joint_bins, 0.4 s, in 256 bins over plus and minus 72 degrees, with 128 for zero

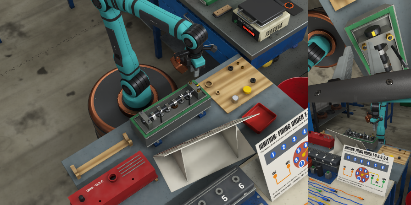R joints -10 -15 104 0 91 115, 490 80 211, 0 0 -100, 97 -25 0, 25. Camera 1324 -681 1553, -49 31 -81, 61 79 -7

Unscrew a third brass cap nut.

132 127 131 128 125 149 59
